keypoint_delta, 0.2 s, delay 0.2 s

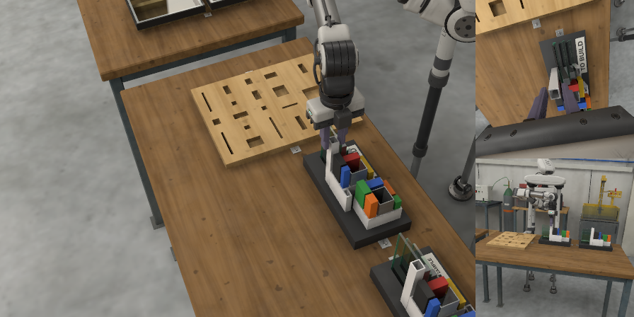R 132 918 861, 0 100 -1, 94 1 34, 28. Base. Camera 1071, -6 74 67, 100 8 0

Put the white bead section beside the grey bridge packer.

R501486501499500499499500499
